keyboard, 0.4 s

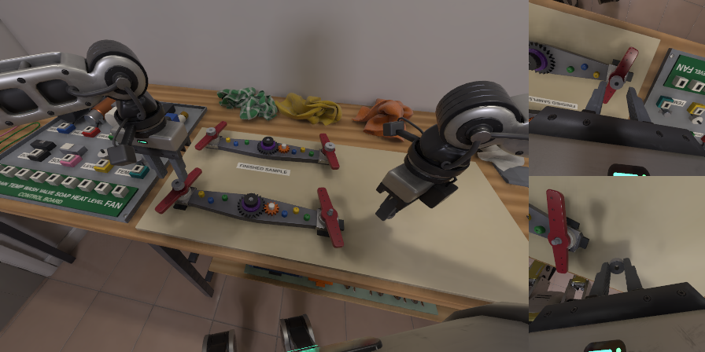R 243 341 206, 1 100 0, 88 -1 48, 25. L -196 322 284, 0 100 0, -98 0 20, 37. Base. Head -10 49. Camera 1268, 0 76 65, 100 0 0

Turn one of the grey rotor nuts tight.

R> a73 r3 w8 q14 x24
